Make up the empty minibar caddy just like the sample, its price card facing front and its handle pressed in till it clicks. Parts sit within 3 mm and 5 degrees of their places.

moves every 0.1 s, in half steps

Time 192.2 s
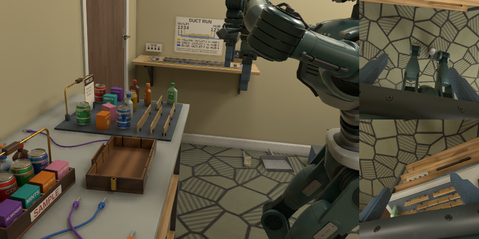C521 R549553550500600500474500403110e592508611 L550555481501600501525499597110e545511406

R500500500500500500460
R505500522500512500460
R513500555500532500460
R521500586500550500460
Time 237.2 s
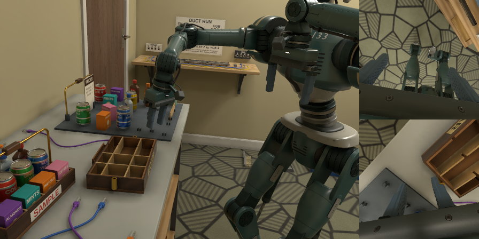C521 R485600507486599505439496421045e508532573 L572555455500600501449499586110e621511398

R523504632495552493500
R523504630495552495500e528494623 Le500500500
R523502630493552495500e538490620
R523502630493554495500e550494620
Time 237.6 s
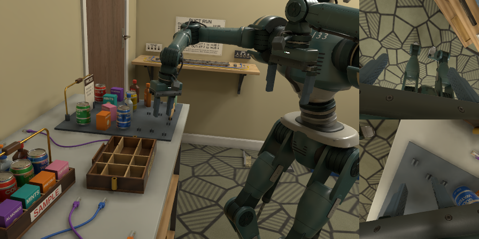C521 R490601534492600505414495449045e513531598 L572555455500600501449499586110e621511398

R523502630495554493500
R523502628495552493500
R523502628495550495500
R523502628495550495500
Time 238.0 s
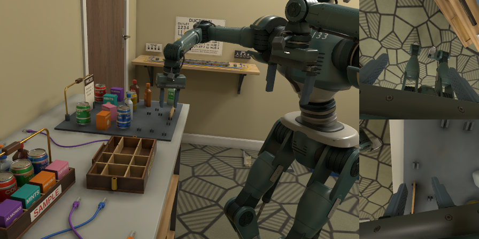C521 R495601561497600502401497484045e528531622 L572555455500600501449499586110e621511398

R522500620495548495500
R518500603496542497500
R514500573497530496500
R507502537500516498500
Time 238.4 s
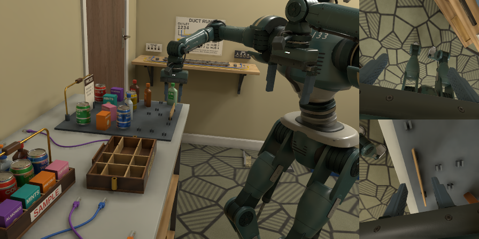C521 R499601579500600500401500511045e544530636 L572555455500600501449499586110e621511398

hold
R500500500500500500500
hold
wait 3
R498500498
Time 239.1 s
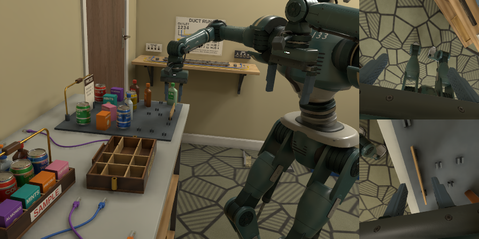C521 R499601580500600500401500512045e546530636 L572555455500600501449499586110e621511398

hold
hold
hold
R500530502502500498473
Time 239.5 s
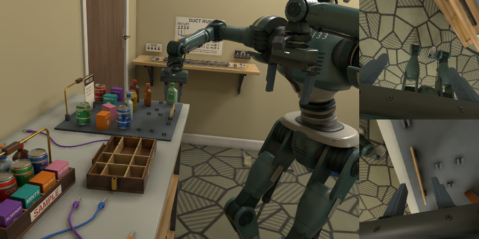C521 R498601580500600500401500512045e545530636 L572555455500600501449499586110e621511398

R501558504
R501566504
R500552500
R500530500
